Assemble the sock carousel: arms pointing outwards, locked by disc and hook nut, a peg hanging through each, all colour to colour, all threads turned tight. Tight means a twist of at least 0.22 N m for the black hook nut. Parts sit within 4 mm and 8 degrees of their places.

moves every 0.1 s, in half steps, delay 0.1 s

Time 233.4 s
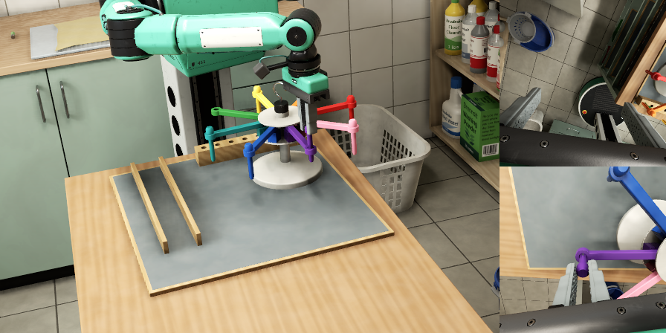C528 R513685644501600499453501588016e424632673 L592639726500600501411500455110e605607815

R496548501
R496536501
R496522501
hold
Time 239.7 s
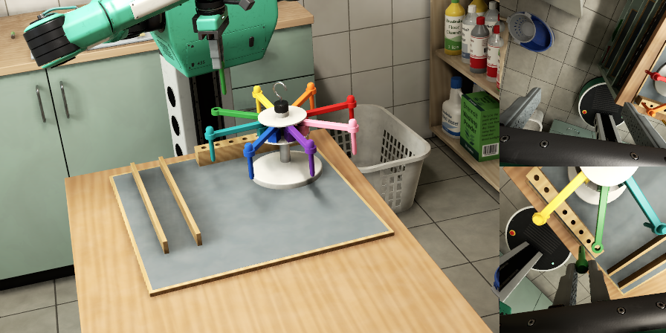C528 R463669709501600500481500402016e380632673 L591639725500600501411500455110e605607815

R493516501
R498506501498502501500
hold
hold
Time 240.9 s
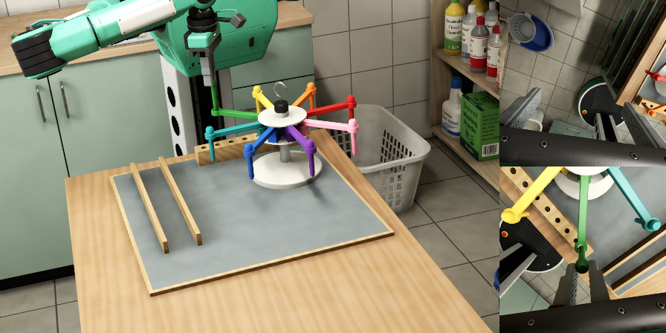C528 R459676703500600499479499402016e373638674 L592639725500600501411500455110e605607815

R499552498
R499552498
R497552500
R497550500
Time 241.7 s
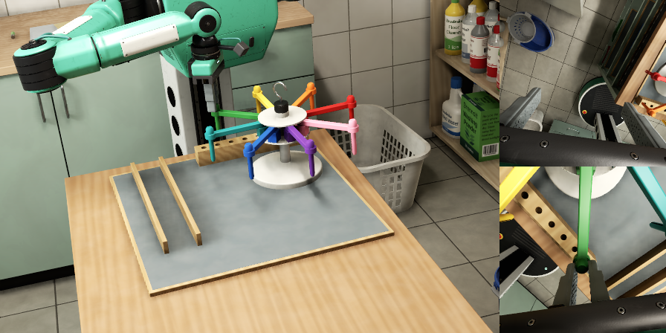C528 R459692703500600499479499402016e372646674 L592639725500600501411500455110e604607815

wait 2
R498506501
R498502501500500500514
hold
R498502501
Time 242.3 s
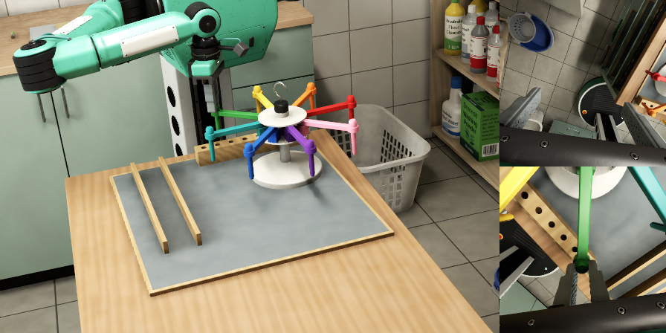C528 R459692703501600499479499402021e372646674 L592639725500600501411500455110e604607815

hold
R497492503
R497470503
R494448499500502500508
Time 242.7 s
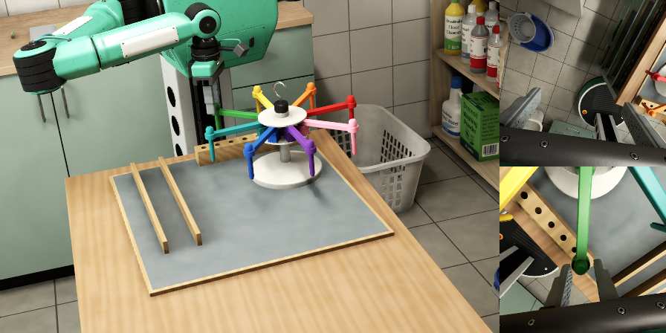C528 R459692703501600499479499402030e372646674 L592639725500600501411500455110e604607815

R481432492500506500500
R461430483500512500516e460468517
R434440469500522500500e427476530
R412452458503530500506e404490544
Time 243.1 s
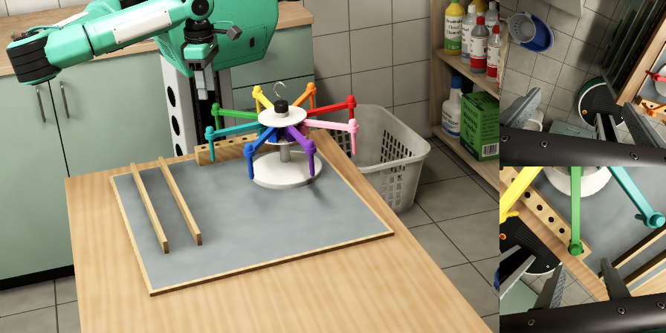C528 R455680701500600499475499403055e367640676 L592639725500600501410500455110e604607815

R401458451503534500500e396500553
R401460451500532500500e404502556
R414464457500528500500e422500553
R428470465500524500500e444504542
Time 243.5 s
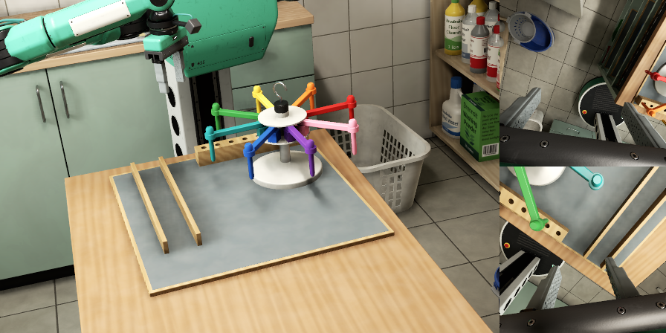C528 R436671691501600500453500411061e347639687 L591639725500600501411500455110e605607815

R450478476501518502500e466502528
R469486487500512503500e483502514
R485492494
hold
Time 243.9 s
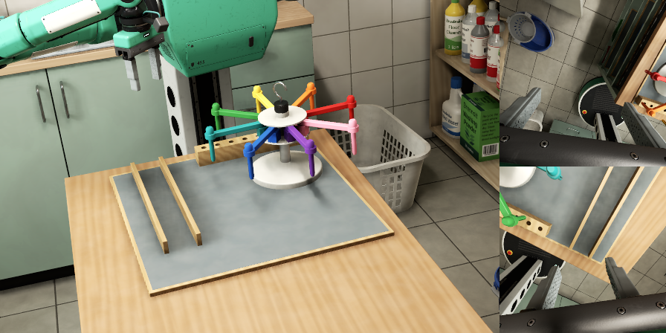C528 R425666685500600500442500419061e337639694 L591639725500600501411500455110e604607815

hold
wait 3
R501500502
hold
R501498502
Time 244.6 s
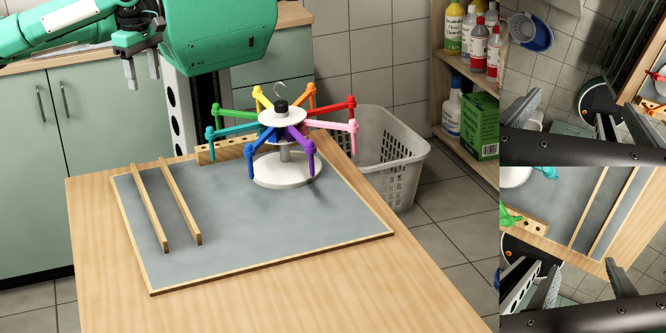C528 R425666685500600500441500419061e337639694 L591639725500600501410500455110e604607815

hold
hold
hold
hold
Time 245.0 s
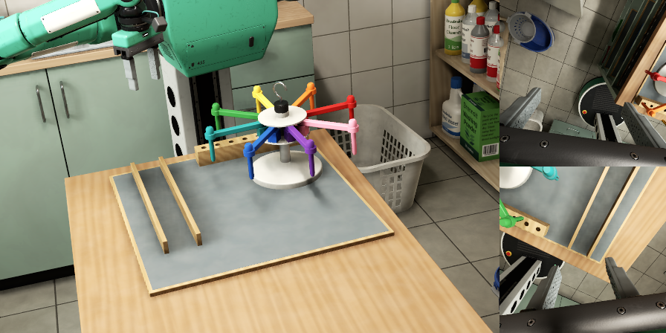C528 R425666685500600500441500419061e337639694 L591639725500600501411500455110e604607815

hold
hold
hold
hold
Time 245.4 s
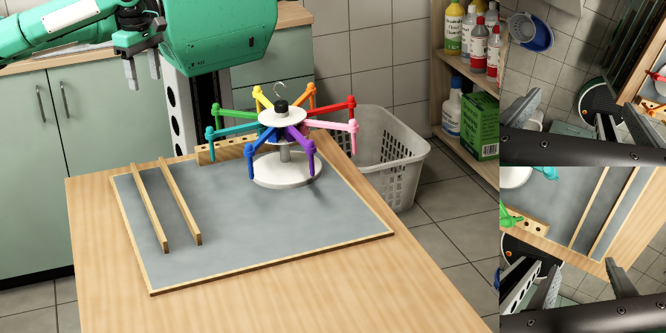C528 R425666685500600500441500419061e337639694 L591639725500600501411500455110e604607815

done
